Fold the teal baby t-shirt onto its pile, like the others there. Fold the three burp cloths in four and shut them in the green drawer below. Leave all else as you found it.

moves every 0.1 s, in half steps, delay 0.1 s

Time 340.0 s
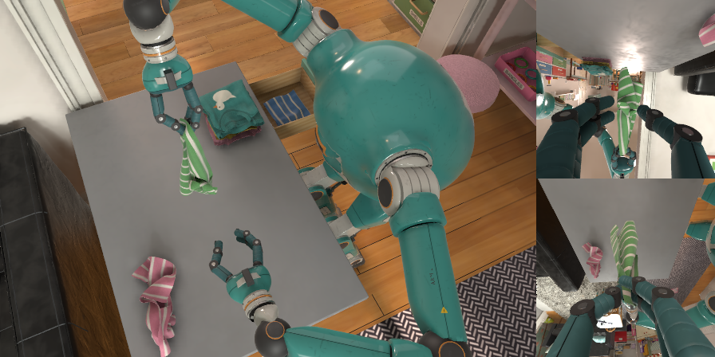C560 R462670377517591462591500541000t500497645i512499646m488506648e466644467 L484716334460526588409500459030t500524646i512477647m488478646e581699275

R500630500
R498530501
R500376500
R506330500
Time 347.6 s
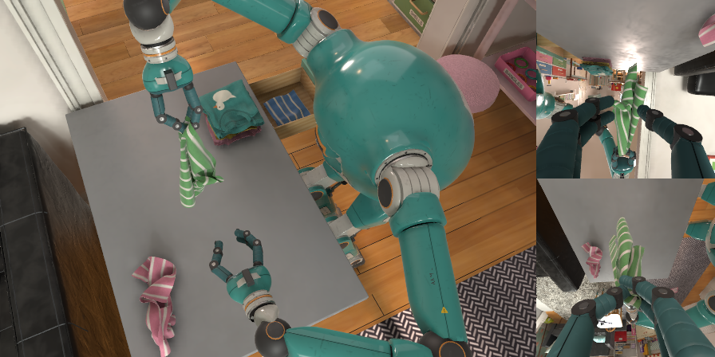C560 R462670377517591462591500541000t500500643i512499646m488505647e465646466 L484716334460526588409500459030t500524646i512477647m488478646e581699275

hold
hold
hold
hold
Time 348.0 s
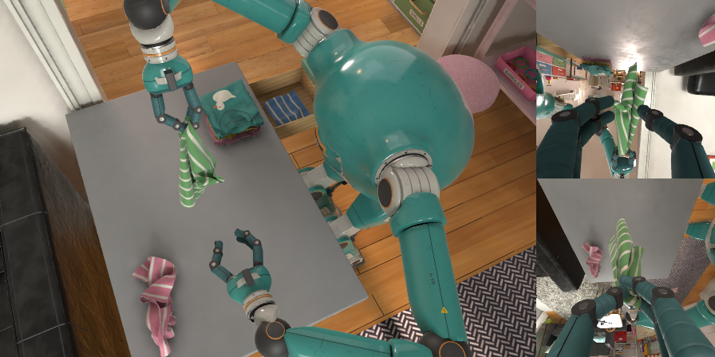C560 R462670377517591462591500541000t500500643i512499646m488505647e465646466 L484716334460526588409500459030t500524646i512477647m488478646e581699275

hold
hold
hold
hold
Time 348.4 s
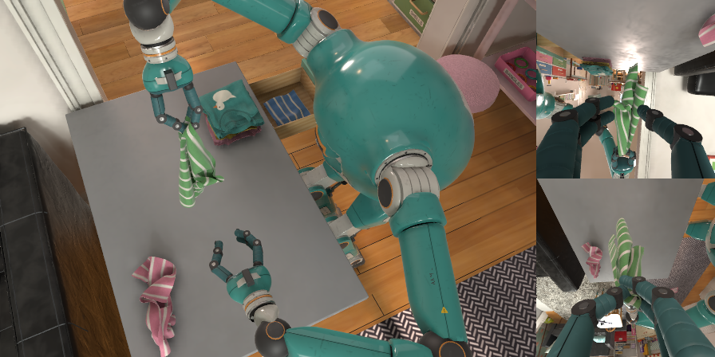C560 R462670377517591462591500541000t500500643i512499646m488505647e465646466 L484716334460526588409500459030t500524646i512477647m488478646e581699275

hold
hold
hold
hold
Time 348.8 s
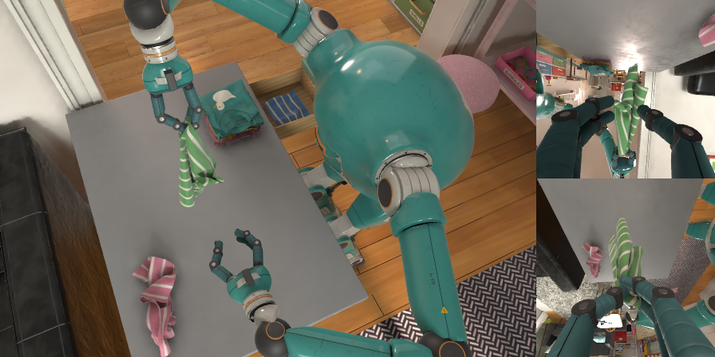C560 R462670377517591462591500541000t500500643i512499646m488505647e465646466 L484716334460526588409500459030t500524646i512477647m488478646e581699275

hold
hold
hold
hold
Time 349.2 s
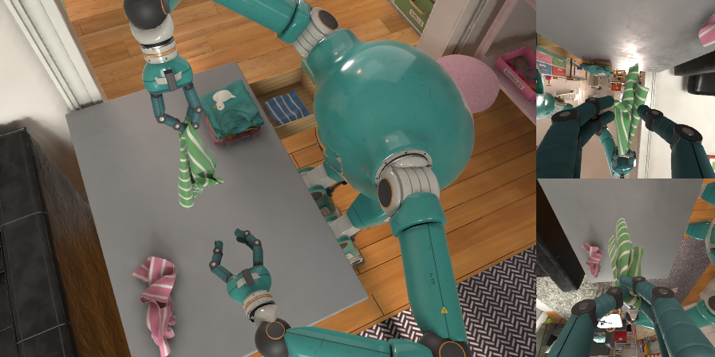C560 R462670377517591462591500541000t500500643i512500646m488505647e465646466 L484716334460526588409500459030t500524646i512477647m488478646e581699275

hold
hold
hold
hold
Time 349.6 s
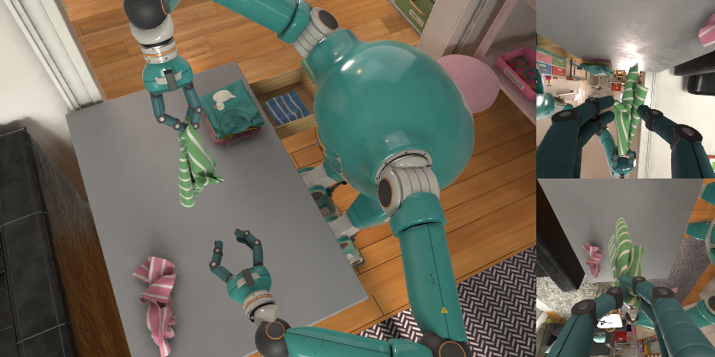C560 R462670377517591462591500541000t500500643i512500646m488505647e465646466 L484716334460526588409500459030t500524646i512477647m488478646e581699275

hold
hold
hold
hold
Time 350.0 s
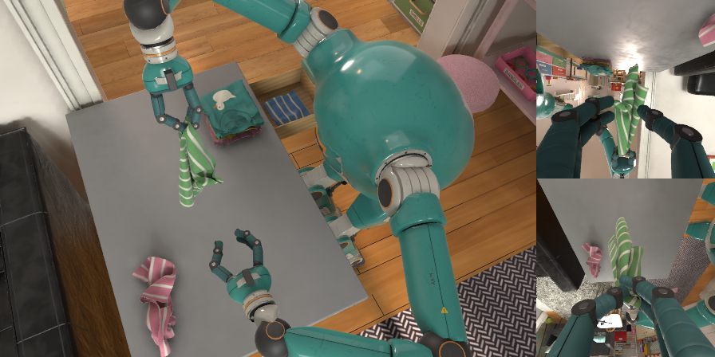C560 R462670377517591462591500541000t500500643i512500646m488505647e465646466 L484716334460526588409500459030t500524646i512477647m488478646e581699275

hold
hold
hold
hold
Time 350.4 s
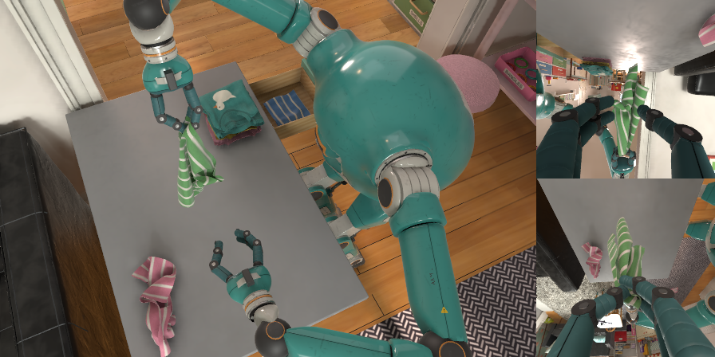C560 R462670377517591462591500541000t500500643i512500646m488505647e465646466 L484716334460526588409500459030t500524646i512477647m488478646e581699275

hold
hold
hold
hold
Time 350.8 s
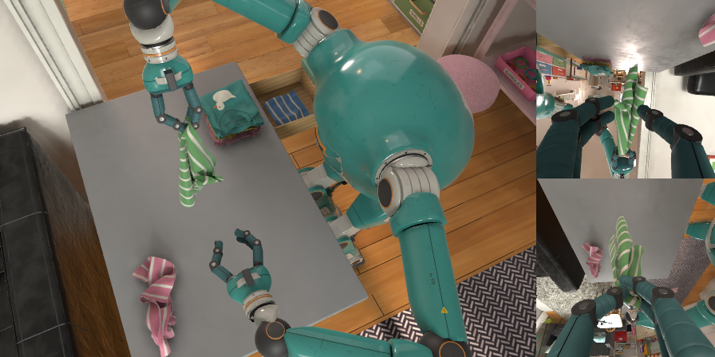C560 R462670377517591462591500541000t500500643i512500646m488505647e465646466 L484716334460526588409500459030t500524646i512477647m488478646e581699275

hold
hold
hold
hold
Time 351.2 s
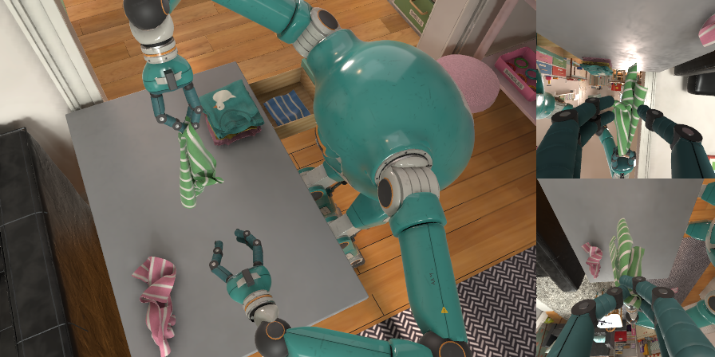C560 R462670377517591462591500541000t500500643i512500646m488505647e465646466 L484716334460526588409500459030t500524646i512477647m488478646e581699275

hold
hold
hold
hold
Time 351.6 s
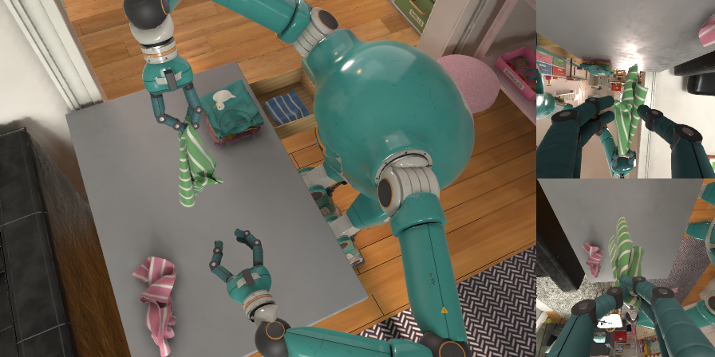C560 R462670377517591462591500541000t500500643i512500646m488505647e465646466 L484716334460526588409500459030t500524646i512477647m488478646e581699275

hold
R500500500500506500500 L497498503t500502500i500498500m500497500
R500500500500512500500 L494496507e494514500
R499498502500522500500 L491494510498498499500m500498500e494514500
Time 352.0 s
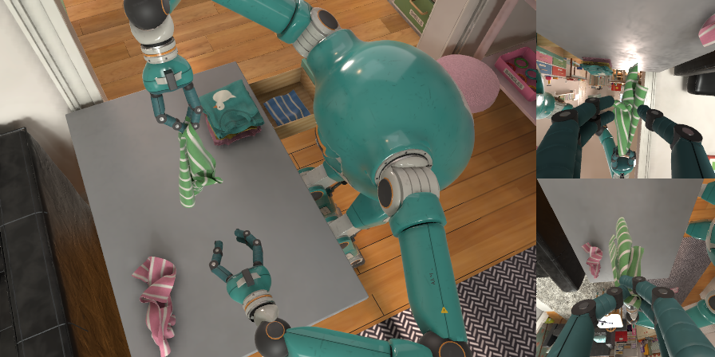C560 R462670377516591461592500538000t500500643i512500646m488505647e465646467 L484716334460526588409500459032t500525646i512476647m488476646e581700275

R499498502498530499500 L490494514e494514500
R502500501498534499500 L488490515498498499500e492512500
R502500501500534500500e502500509 L487490517498498499500
R502500501500536500500 L487492517498498499500
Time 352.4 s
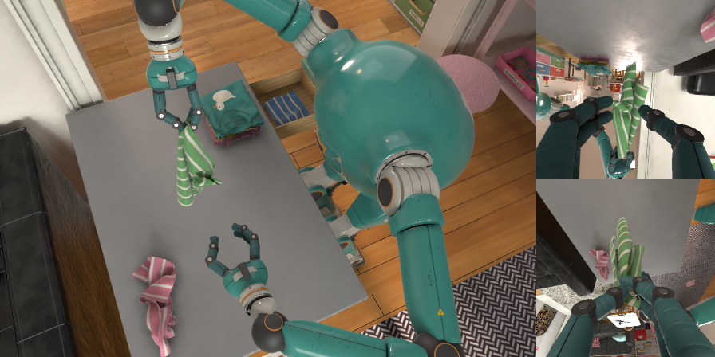C560 R462670377507590458598500517000t500500643i512500647m488504647e466644470 L481715337459527587409500458034t500526646i512475647m488475646e578702275

R501500498500536500500e499500504 L486492515498498499500e484508498
R502498501500536500500e498502499 L487490517498498499500e485512502
R502502501500536500500e497504497 L487490517499498498500e485510502
R502500501500536500500e499502496 L487492517499498498500e483508502
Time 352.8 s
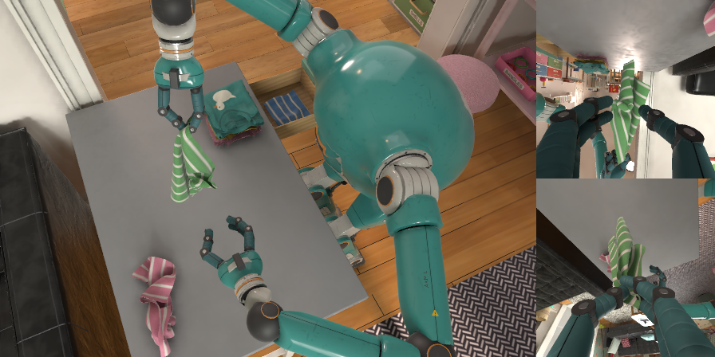C560 R462670377496591458600500490000t500500643i512501647m488504647e466645470 L479713341458529586410500456034t500526646i512475647m488475646e575704275

R502500499500536500500 L485492517498498499500e481508501
R502500499500536500500e503496490 L485492517498498499500e483508502
R502498499500536500500e499500487 L487490517498498499500e483508502
R500500500500536500500t500519488 L488490515498498499500e483506502
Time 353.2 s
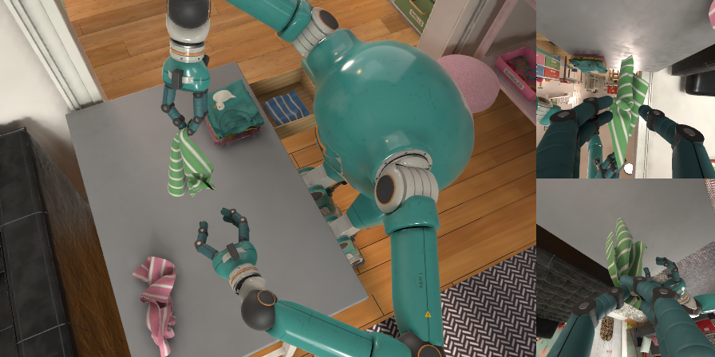C560 R462670377483591461592500461000t500501642i512501647m488505648e466644468 L475711345457531585411500455034t500526646i512475647m488475646e571706275

R502500499500536500500e502496486 L488490515498496499500e483506502
R502500499500536500500e501500482 L487492517
R501500498500536500500 L487492517498498499500
R500500500500536500500 L485492517497498497500
